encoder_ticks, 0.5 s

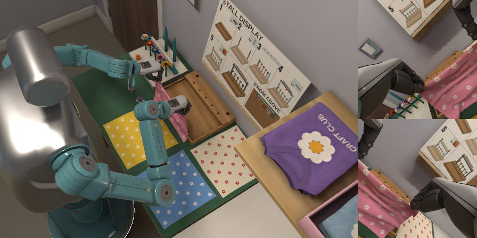R joints 47 24 -52 123 3 -95 56, 511 -93 216, 30 0 -95, 95 1 30, 0, tips 14 43 125, 22 48 125, 6 51 125. L joints 49 26 -55 123 4 -96 60, 510 97 215, 30 0 -95, -95 -1 -30, 0, tips 14 -40 125, 22 -50 126, 5 -50 125. Torso joints 314. Base. Camera 101 -702 1399, 28 43 -86, 85 -52 2
2581,2317,1452,3444,2077,966,2685,0,14,43,125,22,48,125,6,51,125,2609,2341,1419,3449,2093,961,2726,0,14,-40,125,22,-50,126,5,-50,125,314,0,0,2048

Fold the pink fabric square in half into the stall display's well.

2591,2310,1445,3329,2076,1070,2684,0,20,80,105,18,25,113,5,38,118,2608,2329,1420,3335,2086,1065,2716,0,20,-77,105,18,-24,112,5,-37,118,314,0,0,2048
